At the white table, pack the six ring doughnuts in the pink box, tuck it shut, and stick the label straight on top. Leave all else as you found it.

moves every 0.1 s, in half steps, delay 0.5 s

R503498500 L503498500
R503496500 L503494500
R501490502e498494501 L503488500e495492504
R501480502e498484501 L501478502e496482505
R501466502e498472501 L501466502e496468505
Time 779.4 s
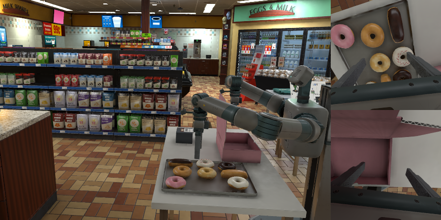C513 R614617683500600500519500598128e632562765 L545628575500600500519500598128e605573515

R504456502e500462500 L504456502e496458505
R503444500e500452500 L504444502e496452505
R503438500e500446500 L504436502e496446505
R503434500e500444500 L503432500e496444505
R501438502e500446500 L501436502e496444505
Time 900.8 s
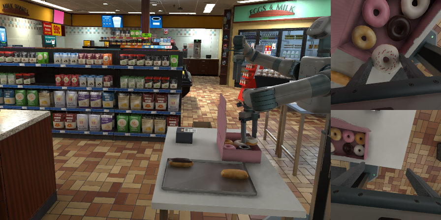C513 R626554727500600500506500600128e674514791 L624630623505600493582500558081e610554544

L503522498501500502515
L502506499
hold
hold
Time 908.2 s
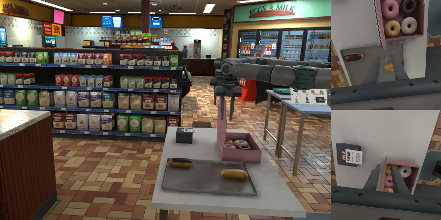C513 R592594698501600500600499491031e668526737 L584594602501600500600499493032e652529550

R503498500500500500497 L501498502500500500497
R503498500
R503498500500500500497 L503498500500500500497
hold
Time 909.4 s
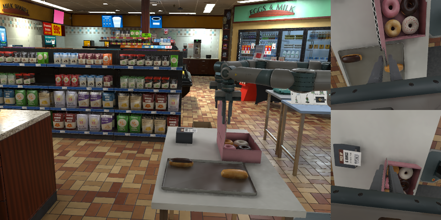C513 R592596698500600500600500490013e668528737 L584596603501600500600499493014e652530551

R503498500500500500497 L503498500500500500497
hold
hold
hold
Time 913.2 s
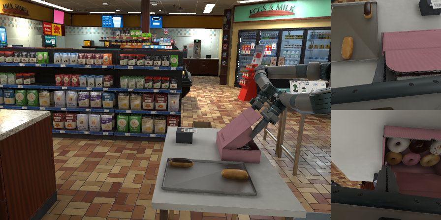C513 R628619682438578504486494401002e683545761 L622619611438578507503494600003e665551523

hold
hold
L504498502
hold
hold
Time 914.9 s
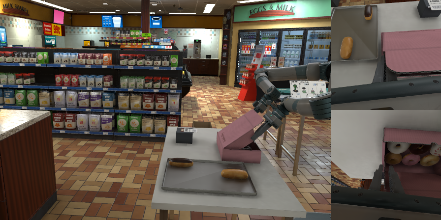C513 R632617683436577503486493401018e685545763 L623620611436576507503493600002e666553523

R508498566491500494500e566482573
R510498562479498488503e584480585
R511496539461498481500e596478591
R510494517450496475500
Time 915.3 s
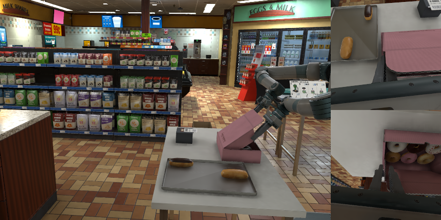C513 R637612683436577503486493401018e685543764 L623620611436576507503493600002e666553523

R510490500439496470500
R509484491435496468503
R508482487431496466500
R508478487431496466500
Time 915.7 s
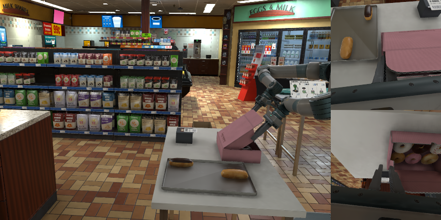C513 R638612692439579498486487402021e698540777 L624620611436576507503493600002e666553523

R506478488432496468500e556520529
R505476489433496470503e550550521
R505476489432496468500e543580511
R506474488432496468500e535586504
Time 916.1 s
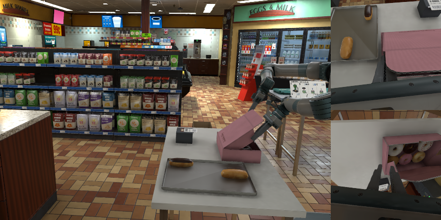C513 R640611693453583470484458411024e713538787 L624620611436576507503493600002e666553523

R507472490431496466500
R507470490431496466504
R507468490431496466500
R507466492431496466500
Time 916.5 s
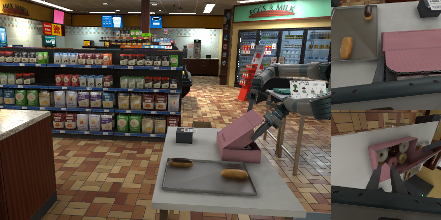C513 R641608691469573439475432431027e722544792 L624620611436576507503493600002e666553523

R505466494432496468500
R505466496432496468503
R504470499441496474500
R503476500452498478500
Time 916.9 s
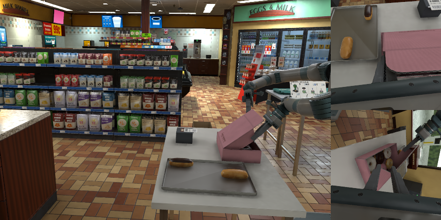C513 R641604690482549415461417460031e725556791 L624620611436576507503493600002e666553523

R501482502471498487500
R502490499
hold
R503498498499500498500
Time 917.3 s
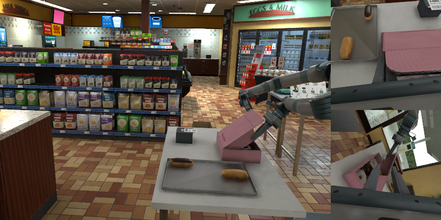C513 R642599689490516402446416491034e725569787 L624620611436576507503493600002e666553523

hold
hold
R497494472500500497495
R493492446501500494500
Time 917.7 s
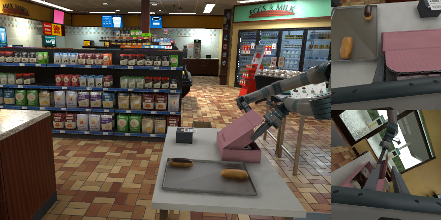C513 R642597690492500400440420505034e725573784 L624620611436576507503493600002e666553523

R492492424
R493494426499500496495
R497496445
hold
hold
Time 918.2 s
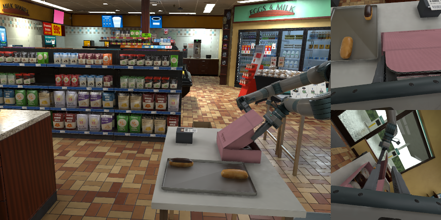C513 R642596688492500400439421505029e724574784 L624620611436576507503493600002e666553523

hold
hold
R502498499501500502495
hold
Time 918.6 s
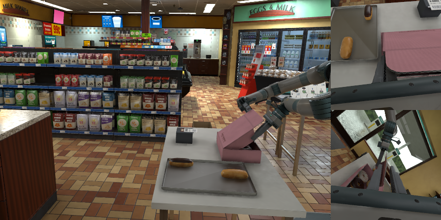C513 R640596677492500400437422505024e720576781 L624620611436576507503493600002e666553523

hold
R502498499500500500495
hold
R502498499500500500496
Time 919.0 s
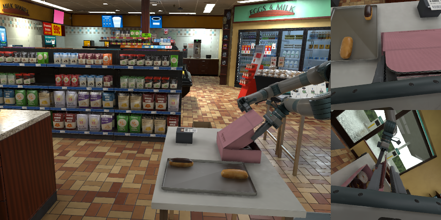C513 R640596677492500400437422505022e720576781 L624620611436576507503493600002e666553523

hold
R502500499500500500497
hold
R502498499500500500497
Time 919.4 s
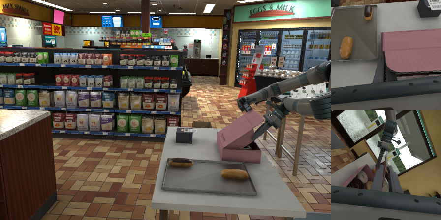C513 R640596677492500400438422505014e720576781 L624620611436576507503493600002e666553523

hold
hold
hold
hold
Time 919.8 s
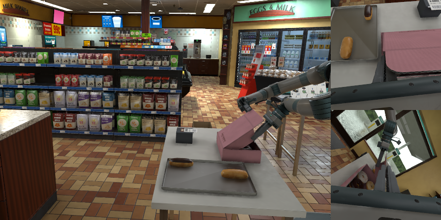C513 R640596677492500400438422505005e720576781 L624620611436576507503493600002e666553523

R502498499500500500505 L502500499500500500516
L502500496
hold
L504494495
L516480495e499488498
L531462495e498478497
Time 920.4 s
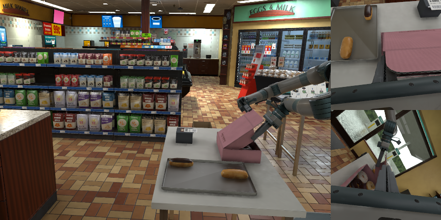C513 R640596677492500400437422505002e720576781 L624620611436577507503493600018e666553523

L541450495e496472495
L544450495e498476497
L531464495e499484498
L517480493e501488494
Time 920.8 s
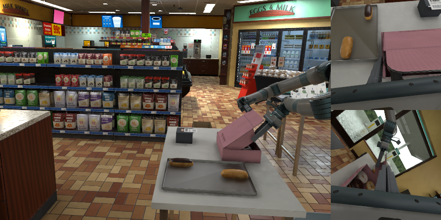C513 R640596677492500400437422505002e720576781 L624620611436577507503493600018e666553523

L500492473
L488496449500500500497
L473492443500500497500
R503500498501500502500 L458486449500500493500
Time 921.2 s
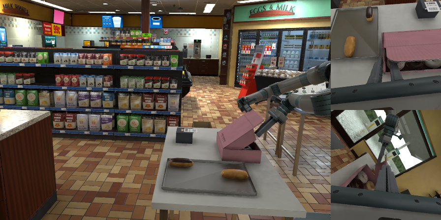C513 R640596677492500400437422505002e720576781 L630612610436576507503493600018e665549522

R506504498502500513500 L431472476497502485497e502452489
R510512497502500530500 L411462500495502479500e480440517
R513522498505500551500 L409460524494504475497e463440547
R518530497505500568500 L423464541496504474500e456450565
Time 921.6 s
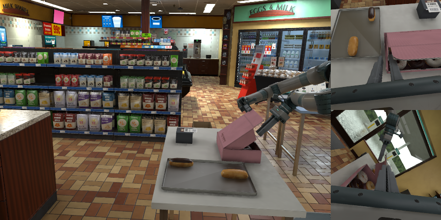C513 R640596677492500400437422505002e720576781 L629611604436577507503493600015e669547516

R516536498506500580500 L457476563496504471500e451466578
R514540499506500587500 L493490582495504469497e447476593
R512542499506500590500 L531506606494506468500e445488612
R510544497507502591500 L556518620494506468497e445496624
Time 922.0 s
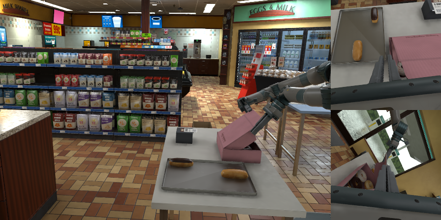C513 R641597677492500400448415504002e721578781 L616607603445583506504496600009e668538516

R506544498507502591500 L564534612495504469500
R503544498506502590500 L565546589497504475500
R499542498506502590500 L556556553498502484500
R496544498506502590500 L547558527499502491500
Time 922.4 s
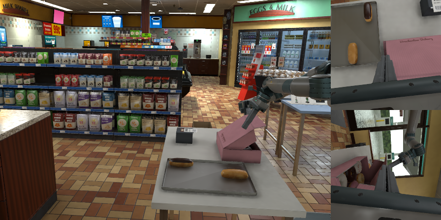C513 R643603677492500400491400501002e724584778 L612605615460592504506498600001e660533530

R489538495506504592505e503544463 L536550508
R488536497503504592500
R487538492503502592500 L514518505
R487540492500502589500
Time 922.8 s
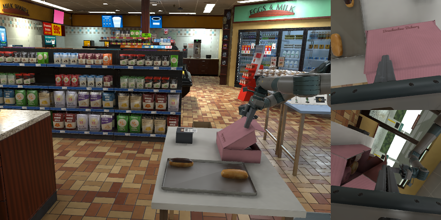C513 R644612677493500400539408497003e727593774 L621611631474596502508500600000e654535546

R489536491502502578500
R493532490504502566500
R494528492506500552500
R495524494507500544500
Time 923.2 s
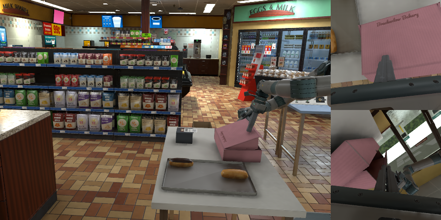C513 R643620678493501400578438493003e728599769 L625616632475597501508501600000e653539548

R496520495506500535500
R498518497505500531500
R500516497505500524500
R500514497505500521500
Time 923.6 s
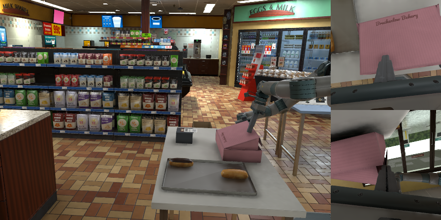C513 R641626677492499400596473492002e728606762 L626617633476597501508501600000e653540548

R500514497505500516500
R502514496506502515500
R502512496
hold
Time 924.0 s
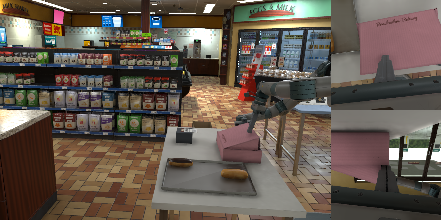C513 R640629677492498400599489492003e727608759 L626617633476597502508500600000e653540548

hold
R500500497
hold
hold
